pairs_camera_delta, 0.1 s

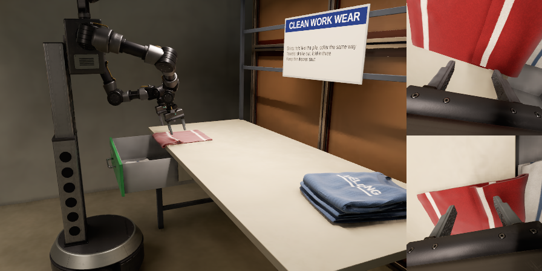R -150 -30 1930, 24 92 32, -91 33 -27, 72. L -233 -91 2160, 23 92 33, -90 33 -27, 72. Base. Camera 1340, -1 -97 -24

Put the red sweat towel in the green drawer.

R: position x=+1 y=+0 z=+1 rotation rx=-0.1 ry=+0.1 rz=-0.4 | L: position x=+0 y=+1 z=+0 rotation rx=+0.0 ry=+0.1 rz=-0.7
